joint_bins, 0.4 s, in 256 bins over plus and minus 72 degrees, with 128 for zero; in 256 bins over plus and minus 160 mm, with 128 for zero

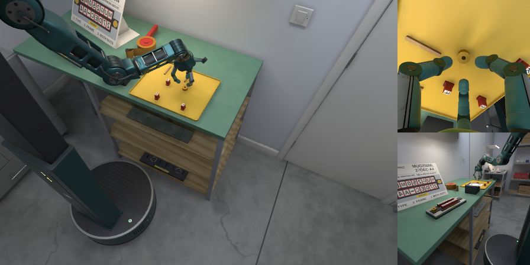R joints 38 25 77 26 -71 138, 499 -268 965, 0 0 -100, -100 -4 0, 41, tips 0 -29 152, 25 14 152, -25 14 152. Torso joints 836. Base. Camera -304 -685 1836, 53 21 -82, 43 -90 5

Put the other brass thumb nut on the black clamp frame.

128 129 114 129 139 123 70 128 128 128 128 128 128 128 128 128 128 128 128 128
